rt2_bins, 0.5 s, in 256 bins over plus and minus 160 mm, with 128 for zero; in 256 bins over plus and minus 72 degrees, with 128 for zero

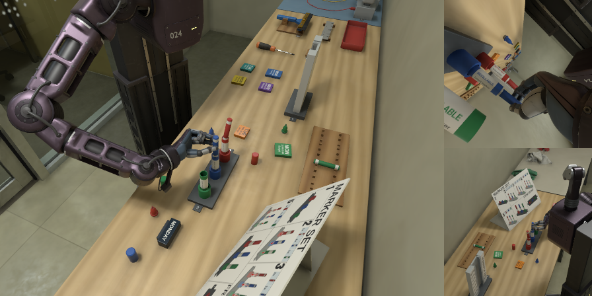R 355 -97 144, 60 80 -5, -80 60 -3, 8, tips 12 29 104, 19 50 105, 5 50 105, -9 36 48, -18 35 44. Base. Camera 756 -443 695, -50 47 -73, 67 74 2

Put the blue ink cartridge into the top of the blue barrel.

0 128 128 122 128 128 128 255 128 128 128 128 128 128 128 128 128 128 128 128 128 128 128 128 128 128
